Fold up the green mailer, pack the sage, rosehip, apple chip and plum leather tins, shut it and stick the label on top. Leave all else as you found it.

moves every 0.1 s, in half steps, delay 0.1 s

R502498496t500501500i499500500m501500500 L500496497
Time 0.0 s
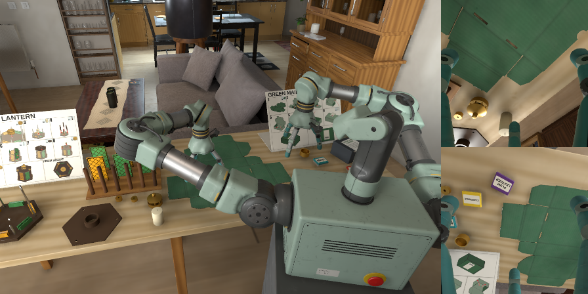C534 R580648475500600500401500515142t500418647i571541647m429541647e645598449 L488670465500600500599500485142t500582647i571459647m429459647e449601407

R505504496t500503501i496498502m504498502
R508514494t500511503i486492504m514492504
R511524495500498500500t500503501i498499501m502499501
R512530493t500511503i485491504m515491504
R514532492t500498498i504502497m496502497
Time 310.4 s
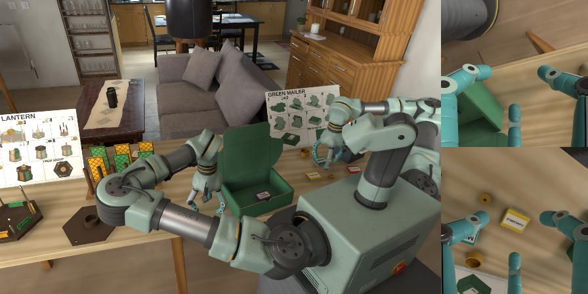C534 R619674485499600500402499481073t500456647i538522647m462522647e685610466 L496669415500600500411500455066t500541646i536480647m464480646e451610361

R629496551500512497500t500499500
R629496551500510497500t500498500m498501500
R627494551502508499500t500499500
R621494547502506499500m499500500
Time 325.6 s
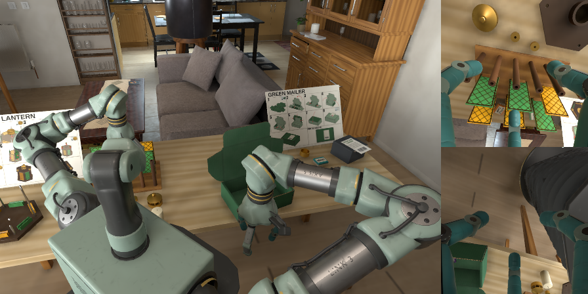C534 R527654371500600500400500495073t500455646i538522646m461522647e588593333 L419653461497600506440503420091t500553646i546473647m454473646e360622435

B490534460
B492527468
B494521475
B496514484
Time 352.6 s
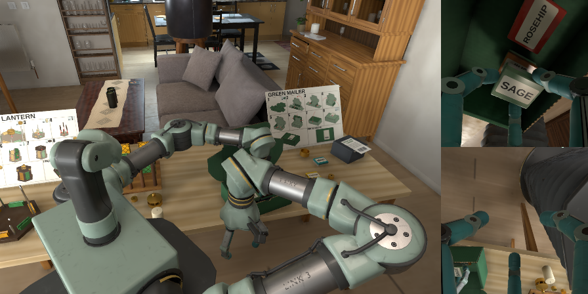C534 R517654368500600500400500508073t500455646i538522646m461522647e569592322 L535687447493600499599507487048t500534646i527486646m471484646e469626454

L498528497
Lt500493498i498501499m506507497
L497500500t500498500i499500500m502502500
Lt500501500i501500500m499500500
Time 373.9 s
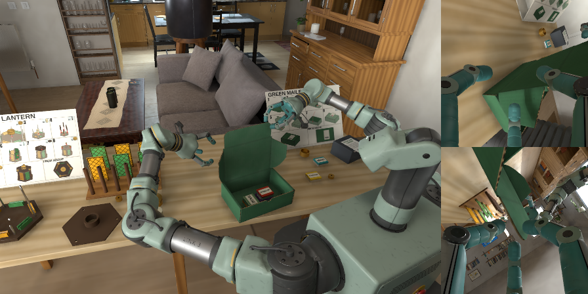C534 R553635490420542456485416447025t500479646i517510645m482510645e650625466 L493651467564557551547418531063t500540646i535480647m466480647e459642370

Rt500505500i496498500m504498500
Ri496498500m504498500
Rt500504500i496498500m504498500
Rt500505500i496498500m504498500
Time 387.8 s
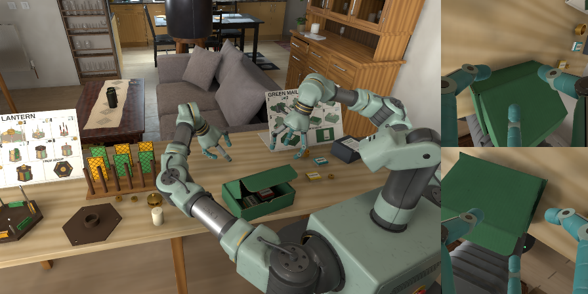C534 R565645464475597494595526518087t500448647i545526647m455526647e647608464 L511661478551583523544452576067t500542647i536479647m464479647e478631397

R470496492492508486500t500495500i505503500m495503500 L585572549
R470496492493508488500t500496500 L563596518
R468498491493508488500t500495500i504503500m496502500 L539602489e505582496
R470500490493508488500t500496500i503502500m497502500 L524586475e493578483
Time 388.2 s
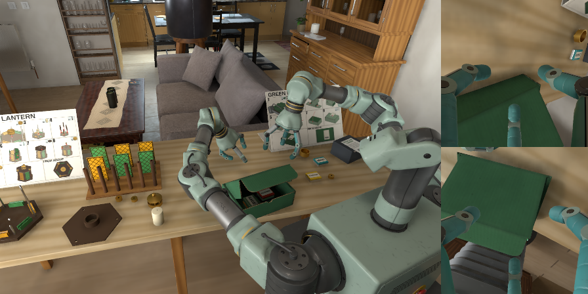C534 R560645463483598491597518513099t500443647i550529647m450529647e638605463 L527673489551583523544452576067t500542647i536479647m464479647e489637406

R472504488492508486500t500495500i504502500m496502500 L512554476
R475506489495506486500t500497500
R476508488493506488500t500495500i505502500m495503500
R479508488493508488500t500497500i503502500m497502500
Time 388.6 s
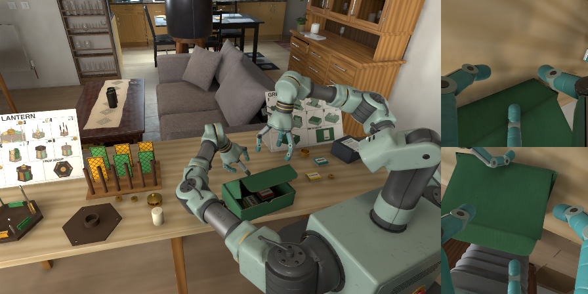C534 R555645462490599487599511508108t500438647i554531647m446531647e629603462 L530685486551583524544452576067t500542647i536479647m464479647e487647403

R479512485492508486500t500495500i505503500m495503500
R479514485492508486500t500497500i503502500m497501500
R481516484493508488500t500495500i505503500m495503500
R484518485493508488500t500497500i502502500m497502500
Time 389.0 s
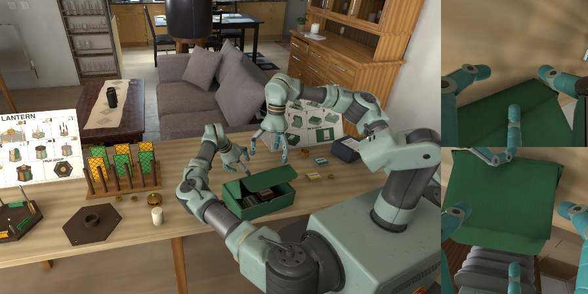C534 R551648459498598482600502503120t500432647i559534647m441534647e620603460 L530685486551583524544452576067t500542647i536479647m464479647e487647403

R485520483493508488500t500495500i504503500m496503500
R485520483492508486500m497502499
R484520482492506486500t500495499i505502499m495503499
R484520482495506486500t500497500m497502500
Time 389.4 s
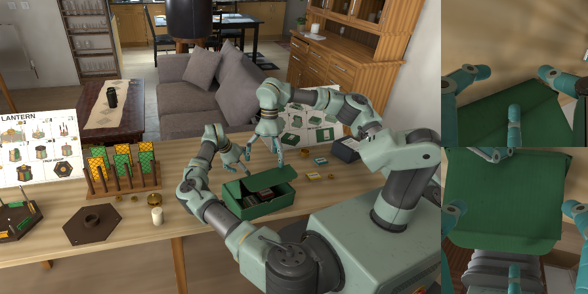C534 R549651457504598478600495498130t500427647i563537647m437536647e615604459 L530685486551583524544452576067t500542647i536479647m464479647e487647403

R484520482495506486500t500495500i505502500m495502500
R485520483493508488500
hold
R495506494
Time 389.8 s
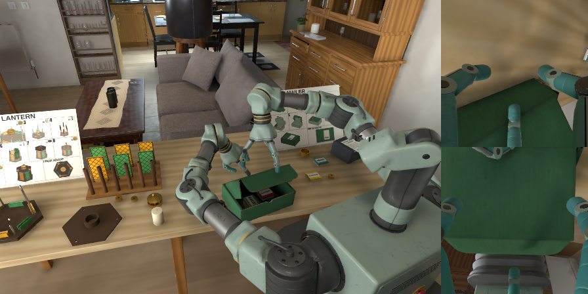C534 R546655455511596474599487495141t500421647i568539647m432539647e608605458 L530685486551583524544452576067t500542647i536479647m464479647e487647403

hold
R503498498
hold
hold
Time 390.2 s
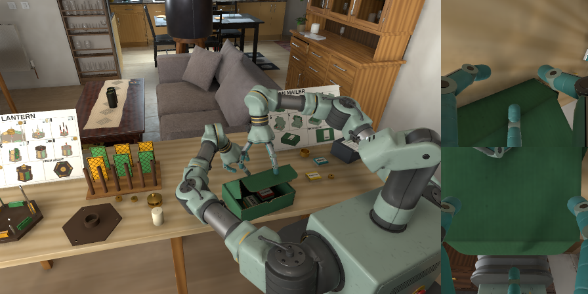C534 R545656454512595473599485494142t500421647i569539647m431539647e607606457 L530685486551583524544452576067t500542647i536479647m464479647e487647403

hold
hold
hold
R504498499
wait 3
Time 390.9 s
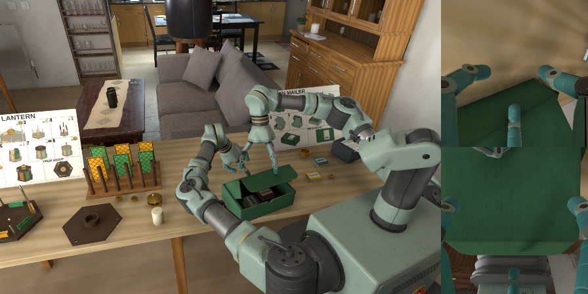C534 R545656454512595473599485494142t500421647i569539647m431539647e607606457 L530685486551583524544452576067t500542647i536479647m464479647e487647403

R502514493498500497500t500499500i501501500m499501500
R504530492495500496500t500497500i502502500m498502500
R505546489495500496500
R506548491t500499500
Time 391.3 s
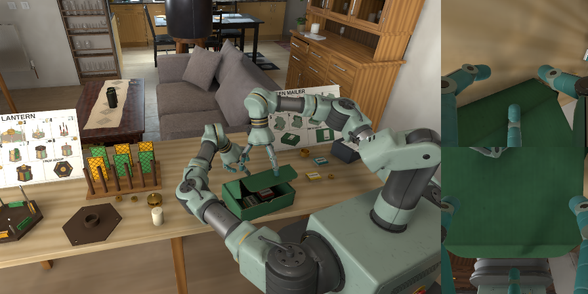C534 R546659453514595471598484494142t500419647i571541647m429541646e607607458 L530685485551583524544452576067t500542647i536479647m464479647e487647403

R506548491512500506500
R506544491527500513500t500503500i498498500m503498500
R505532494531500515500t500506502i493496503m508496503
R504520495524500512500t500506502i492495503m509495504
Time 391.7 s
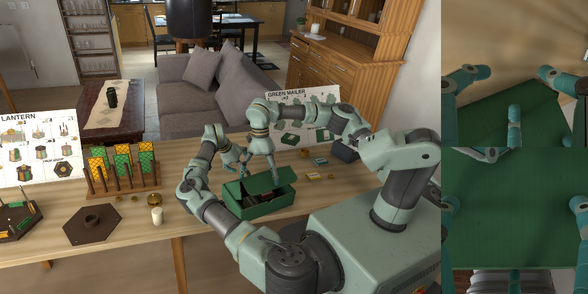C534 R546668453511597479599488493142t500420647i569540647m429541646e609613460 L530685486551583524544452576067t500542647i536479647m464479647e487647403

R502512499517500510500t500505501i493496502m509495503
R500510500513500508500t500504501
R500508500513500508500
R500508500512500506500t500502500i496497501m506497502
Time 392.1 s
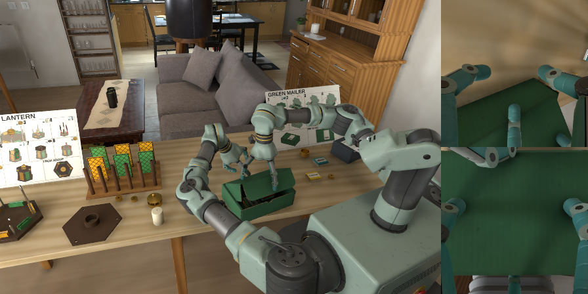C534 R546670453505599489599494492134t500426648i564538649m434538648e613614462 L530685485551583524544452576067t500542647i536479647m464479647e487647403

R500506500512500506500t500502500i496497501m506496502
R500506500509500506500t500502500i496497501m507496502
R501504502508500504500t500502500
R501502502507500502500t500502500i497498500m507496501
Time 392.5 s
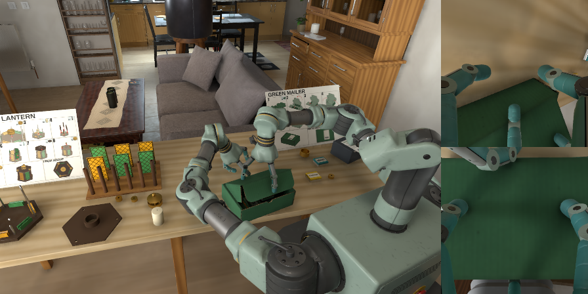C534 R546671453502600496600498492129t500428649i562536649m435538648e614614462 L530685485551583524544452576067t500542647i536479647m464479647e487647403

R500502503507500502500i496498500
R498502501508500504500t500502500m507496501
R500502500508500504500i496498500m507496501
R500502500508500504500t500502500m507496501
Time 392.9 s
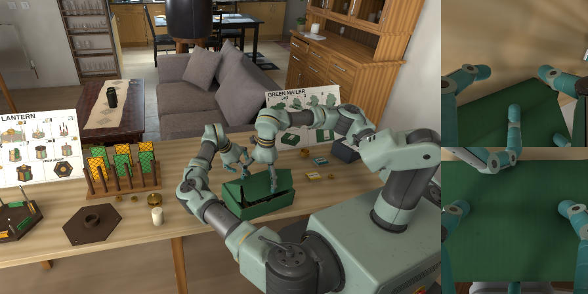C534 R545671454500600500600500492124t500430649i560534649m437536648e615614462 L530685485551583524544452576067t500542647i536479647m464479647e487647403

R501502502506500505500t500502500i496498500m507496501
R501502502505500504500t500503499m507496501
R501502502504500502500i496498500m507496501
R500500500t500502500m508496501
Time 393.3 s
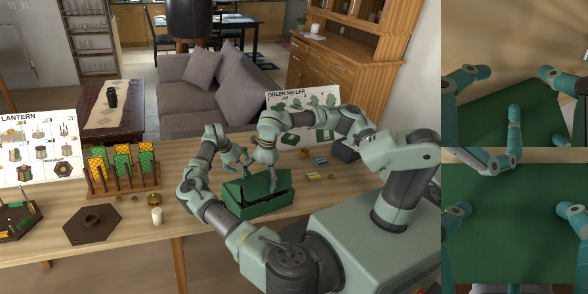C534 R545672454498600503600502491119t500434648i557533649m439535648e616615463 L530685485551583524544452576067t500542647i536479647m464479647e487647403

Rt500502500i496498500
Rt500503500i496498500m508496501 Lm499500500
Ri496498500
Rt500503500i495498500m508496501
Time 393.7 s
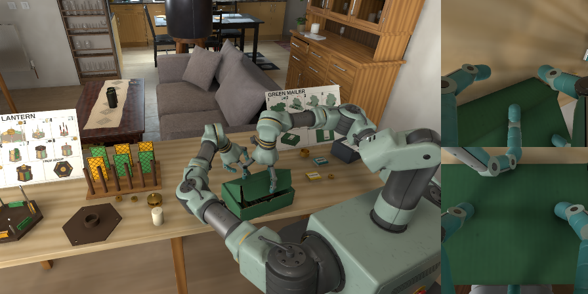C534 R545672454498600504600502492115t500436648i556531648m441534648e616614462 L530685485551583524544452576067t500542647i536479647m464479647e487647403

Rm509496501
Rm509496500 Lm499499500
hold
hold
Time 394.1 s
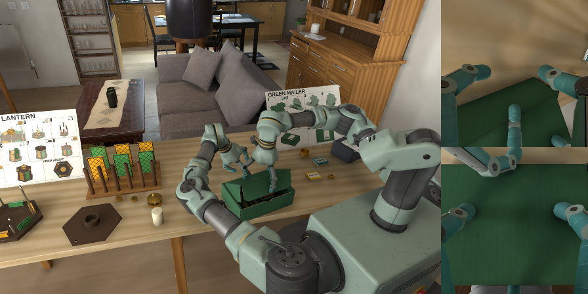C534 R545672454498600505600502492112t500437648i555531648m442533647e616614462 L530685486551583524544452576067t500542647i536479647m464479647e487647403

hold
R500500500501500502500 L502498493
R498502501 L504498492
R498502504502500503500 L504498492
R498502504 Lm498498500
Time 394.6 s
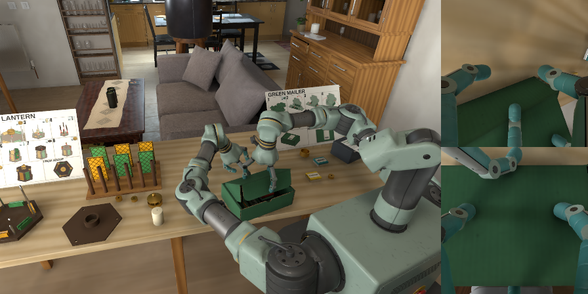C534 R545672454498600505600503492112t500438648i555531648m443533647e616614462 L530684485551583524544452576066t500542647i536479647m465481646e487647403

L504498495m497497500
hold
Lm496496500
Rt500505499i493497500m510494501
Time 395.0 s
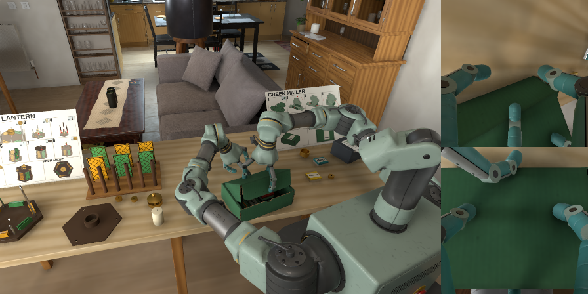C534 R545672455497600506600503492110t500438648i554530648m443533647e616615463 L530684485551583524544452576066t500542647i536479647m466481646e487647402

Rt500506499i492496500m512493501 Lm495495500
Rt500506500i490495500m513492501
Rt500506500i488494500m515492500 Lm495495501
R502500499500500500500t500507500i487494500m515491500
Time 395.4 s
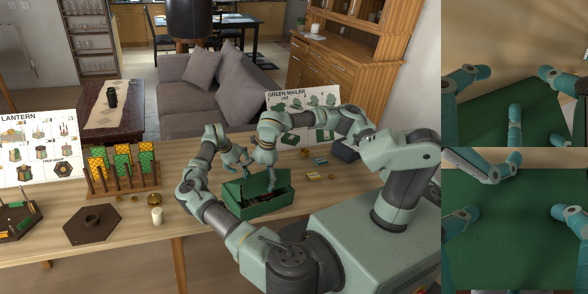C534 R545672455497600506600504492102t500443647i552528647m447531647e616615463 L530684485551583524544452576066t500542647i536479647m465481646e487647402

Rt500509499i486494499m516491499 Lm495494501
Rt500511499i485494498m517491498
Rt500512499i484493498m518491498
Rt500514499i482492498m519491497
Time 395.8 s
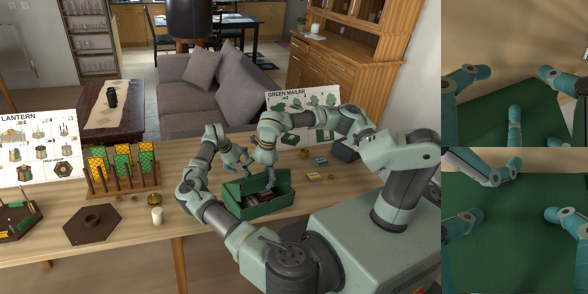C534 R545672455497600507600504492084t500450646i544523646m456524647e616614463 L530684485551583523544452576069t500542647i536479647m462478647e487647402

Rt500517498i480491497m520489496
Rt500512498i485494498m515492497 Lm499498500
Rt500508499i490498499m510495498 Lm501501500
Ri495500500m506497499 Lm503503500
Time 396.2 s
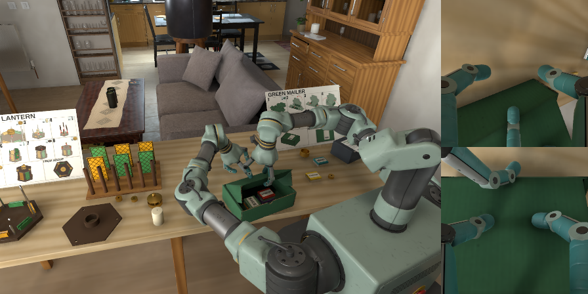C534 R545672455497600507600504492056t500463645i532515645m469517645e616614463 L530685484551583523544452576071t500542647i536479647m460475647e486648402

Rt500503501i497502501m503499500 Lm503503500
Rt500500501i499503501m501500500 Lm502503500
Rt500489502i509508502m491506502
Rt500475501i521516502m480512501
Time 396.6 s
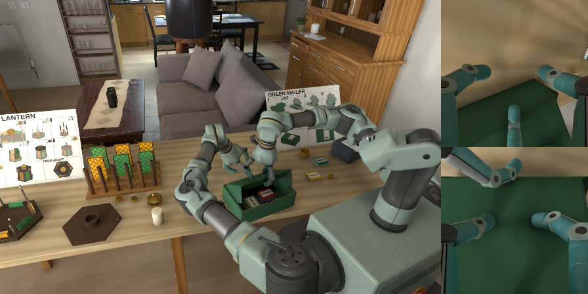C534 R545672455496600507600504492057t500464646i532515646m467519646e616614463 L530685484551583524544452576068t500542647i536479647m463478647e486648402

R502502496t500471500i525518501m477514500
Ri522516499m482511498
Ri512508498m488507498
Ri503502499
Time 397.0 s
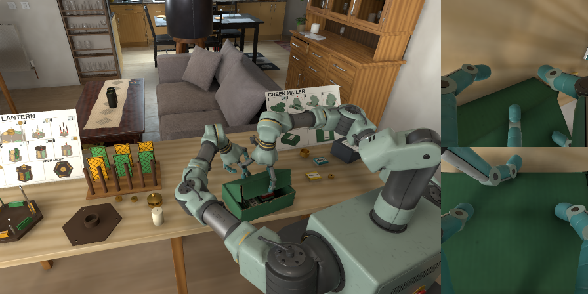C534 R545672455497600506600503492118t500434647i558533647m441534647e616615463 L530684485551583524544452576068t500542647i536479647m463479647e486648402

Rm497502499
Rm501500500
Rm502499500
R502500499496500498500m504498501
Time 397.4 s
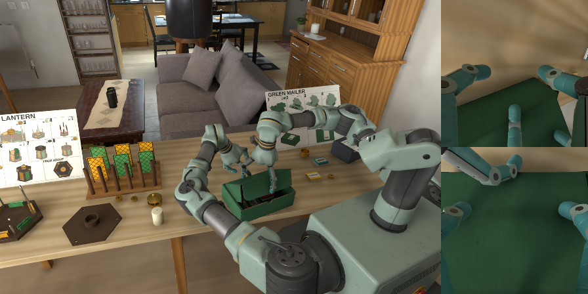C534 R545672455497600506600503492123t500433646i559534646m436537645e616615463 L530684485551583524544452576068t500542647i536479647m463479647e486648402

R500502500485500493500m505497501
R500502500478500491500m506496501
Rm506496501
Rt500499501i498499501m505497502
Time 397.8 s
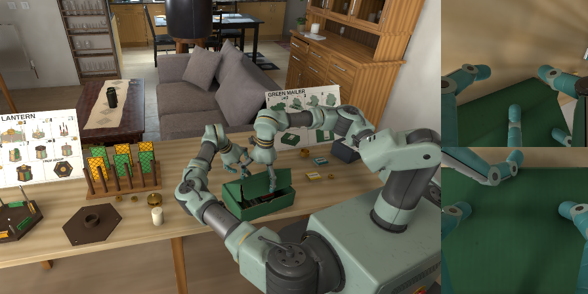C534 R545673455501600498600499492122t500433646i559534646m438536645e615615462 L530684485551583524544452576068t500542647i536479647m463479647e486648402

Rt500503501i492496501m509495502
Rt500507501i487493502m513492503
Rt500511501i483491502m516490502
Rt500509501i486493502m512493502
